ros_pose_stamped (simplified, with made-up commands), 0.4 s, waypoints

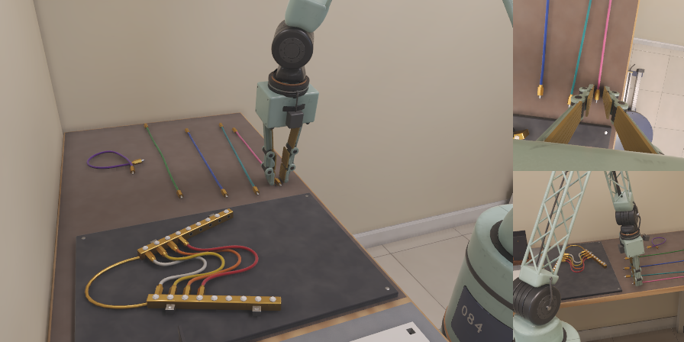R 376 -469 28, -1 -15 -99, -100 -2 1, 25. Base. Camera 751 384 547, -31 -82 -48, -94 34 2
pose: {position: {x: 0.3757, y: -0.4694, z: 0.0277}, orientation: {x: 0.711, y: -0.699, z: 0.052, w: 0.056}}
gripper: {position: 0.0252}
base: {forward: 0.0000, left: 0.0000, turn_left: 0.000}

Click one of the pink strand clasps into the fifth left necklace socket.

pose: {position: {x: 0.3757, y: -0.4697, z: 0.0248}, orientation: {x: 0.711, y: -0.699, z: 0.053, w: 0.057}}
